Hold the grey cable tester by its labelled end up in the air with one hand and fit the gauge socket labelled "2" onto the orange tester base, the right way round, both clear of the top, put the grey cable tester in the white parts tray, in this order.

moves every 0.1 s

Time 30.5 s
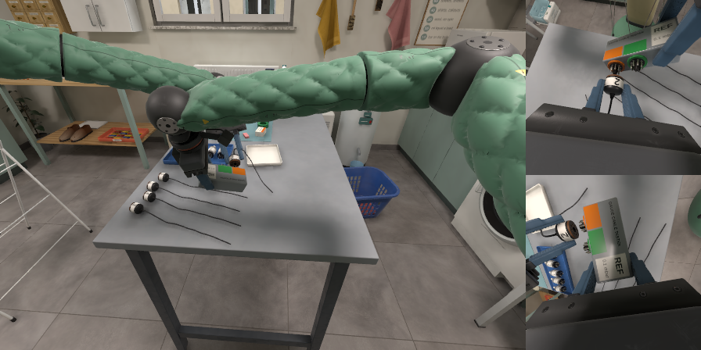C535 R465588375514593533514531406055e582519346 L479588395526579444404527493031e372505348

L502500493500499500500
L501500494
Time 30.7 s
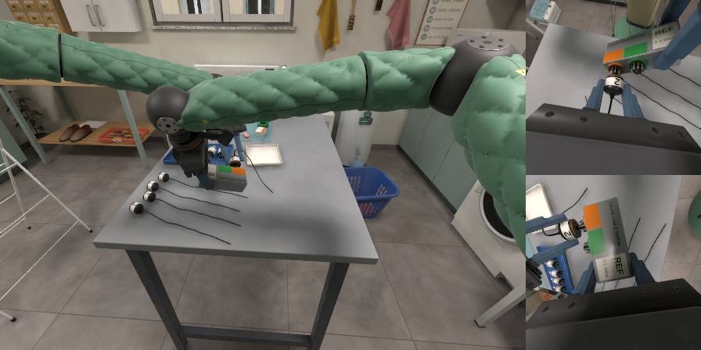C535 R465588375514593533514531406055e581519346 L480588394527579444404527492031e372505348

L501500494
L501499494
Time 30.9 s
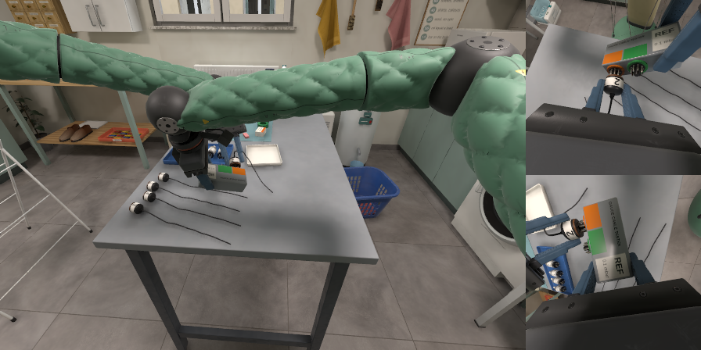C535 R465588375514593533514531406055e582519346 L480589393527579444404527492031e371505347

L501499495
R501497500 L502500494499501500500
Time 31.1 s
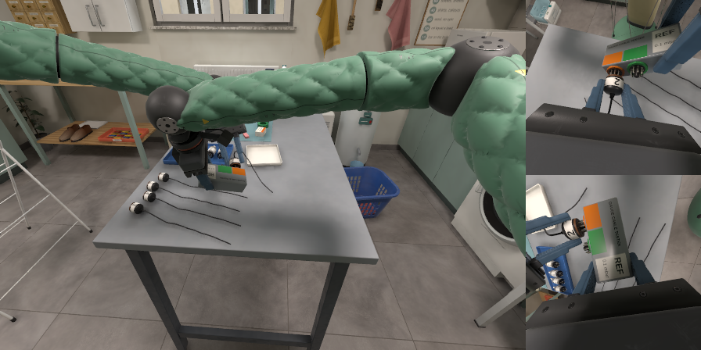C535 R465588375514593533513531406055e581519346 L480589393527579445404527492031e371505347

R501497501501499499500 L502500493
R501497502
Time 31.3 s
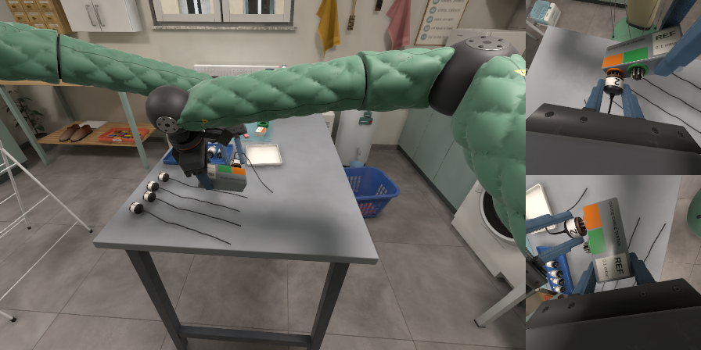C535 R465588375515593533514531406055e581519346 L480589392527578444404527492031e371505347

L501499497499501500500
hold
